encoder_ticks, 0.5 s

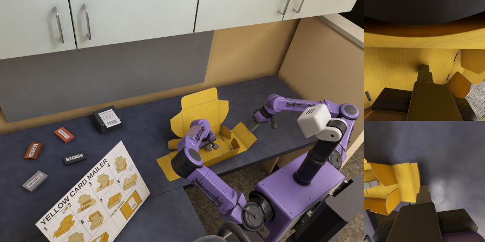R joints 129 70 54 121 -52 -76 71, 462 -224 61, 19 31 -93, -3 -95 -32, 0. L joints 120 27 51 97 -27 -57 50, 499 30 16, -5 -41 -91, -13 -90 42, 0. Torso joints 538. Base. Camera -155 815 1188, 53 -47 -71, -57 -81 11
3518,2845,2667,3429,1452,1181,2853,0,3412,2351,2632,3148,1741,1401,2616,0,538,0,0,2048

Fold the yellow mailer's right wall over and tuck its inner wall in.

3457,2689,2677,3344,1546,1208,2869,0,3399,2343,2633,3143,1740,1410,2612,0,537,0,0,2048
